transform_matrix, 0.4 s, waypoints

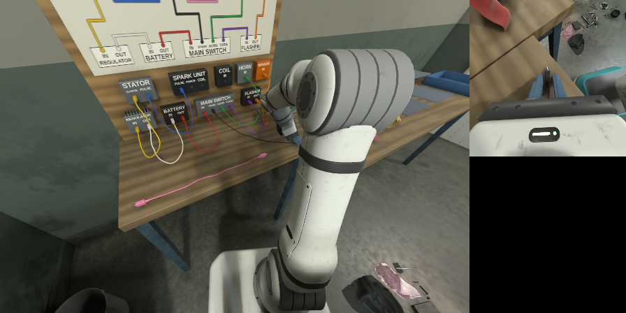R 501 -165 836, -11 -61 -78, -98 19 -1, 20. Base. Camera 5 144 1255, 71 -5 -70, -7 -100 0
matrix: -0.150 -0.983 -0.110 0.501 -0.771 0.186 -0.610 -0.165 0.620 -0.007 -0.785 0.836; gripper: 0.020
base: 0.000 0.000 0.000

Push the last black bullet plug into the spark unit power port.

matrix: -0.149 -0.983 -0.110 0.501 -0.771 0.186 -0.609 -0.165 0.618 -0.006 -0.786 0.834; gripper: 0.000
base: 0.001 0.000 0.000
